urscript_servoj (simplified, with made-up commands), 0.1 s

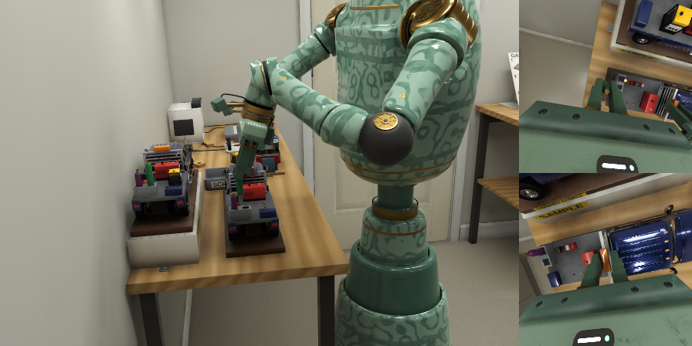R joints 56 15 -75 108 84 -131 -44, 413 -28 958, 31 -5 -95, -16 -99 0, 20. L joints 53 37 -54 117 88 -122 -86, 468 163 1017, 34 -5 -94, -14 -99 0, 13. Torso joints 407. Base. Camera 638 1122 1348, -21 -92 -33, -97 24 -6
right: servoj([0.9838, 0.2687, -1.3064, 1.8936, 1.4743, -2.2806, -0.7671])
right: rq_move(208)
left: servoj([0.9219, 0.6439, -0.9454, 2.0361, 1.5428, -2.1219, -1.5019])
left: rq_move(225)
set_torso([0.407])
set_base([0.000, 0.000, 0.0000])

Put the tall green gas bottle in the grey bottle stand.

right: servoj([0.9922, 0.2698, -1.3061, 1.9004, 1.4918, -2.2913, -0.7547])
right: rq_move(195)
left: rq_move(234)
set_base([0.000, 0.000, -0.0002])
